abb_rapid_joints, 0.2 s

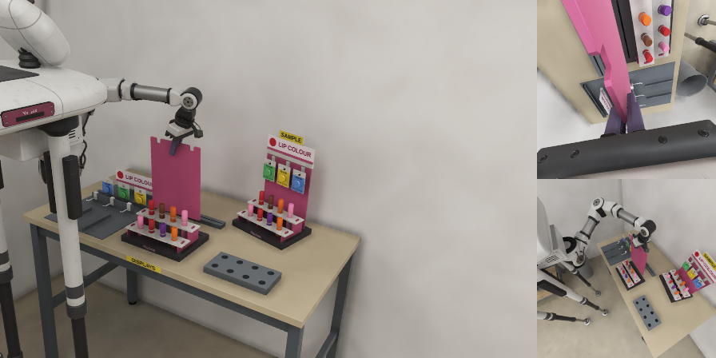R joints -37 114 83 107 72 107 19, 667 -93 318, 1 33 -94, -100 0 -1, 5. Torso joints 675. Base. Camera -721 -1113 948, 84 38 -39, 44 -89 8
MoveAbsJ [-36.6,113.6,83.0,107.5,71.9,107.3,19.0], vmax, fine, tool0;
g_MoveTo 4.8;
Set_torso [675.0];
Set_base [0.0,0.0,0.0];

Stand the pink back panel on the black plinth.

MoveAbsJ [-34.9,112.0,84.9,110.2,72.3,105.1,14.7], vmax, fine, tool0;
g_MoveTo 0.0;
Set_base [0.1,0.0,0.0];
